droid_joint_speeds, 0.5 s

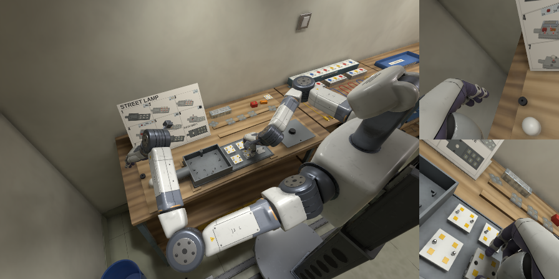R joints 88 8 -100 118 -128 101 -58, 422 52 64, 1 3 -100, 98 -20 0, 18, tips 15 24 124, 16 70 125, 7 45 63, -10 42 56, -22 42 51. L joints 53 74 -31 100 55 -90 47, 543 512 201, 0 0 -100, -83 -55 0, 96, tips 15 12 123, 21 -106 124, 4 -106 125, -13 -107 122, -28 -104 102. Torso joints 637. Base. Camera -17 581 854, 57 -39 -72, -59 -80 -4

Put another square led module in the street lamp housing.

[-0.04, -0.01, -0.06, -0.02, -0.06, -0.03, 0.02, 1.00, 0.000, -0.005, 0.003, -0.001, 0.002, 0.003, 0.000, -0.001, 0.011, 0.000, -0.001, 0.011, 0.001, -0.003, 0.008, 0.00, 0.00, 0.00, 0.00, 0.00, 0.00, 0.00, 0.00, 0.000, 0.000, 0.000, 0.000, 0.000, 0.000, 0.000, 0.000, 0.000, 0.000, 0.000, 0.000, 0.000, 0.000, 0.000, 0.000, 0.000, 0.000, 0.000]
